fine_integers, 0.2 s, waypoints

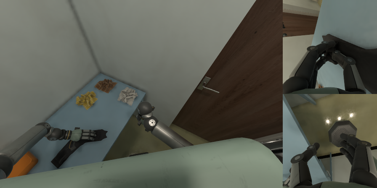R 370 -66 944, 0 0 -100, -73 -68 0, 57, tips 0 -38 145, 23 36 147, 0 36 147, -23 36 147. L 373 323 835, -2 -78 -62, 1 62 -78, 0, tips 0 5 145, 23 5 144, 0 -13 149, -23 0 145. Base. Head -9 54. Camera 125 -9 1657, 57 -9 -81, -15 -99 0
37015,-6598,94398,28817,-12475,78,5657,0,-3821,14490,2303,3550,14673,0,3606,14661,-2303,3599,14673,37272,32340,83472,-283,-28207,13644,32,0,478,14490,2303,454,14389,0,-1325,14899,-2303,2,14466,0,0,0,-1518,9481

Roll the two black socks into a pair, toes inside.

37045,-6611,94398,28817,-12475,75,5710,0,-3794,14492,2303,3633,14676,0,3642,14665,-2303,3635,14677,37295,31847,83252,-336,-28252,13706,0,0,-655,13933,2303,496,14368,0,8,14425,-2303,89,14384,1,-3,-2,-1515,9482
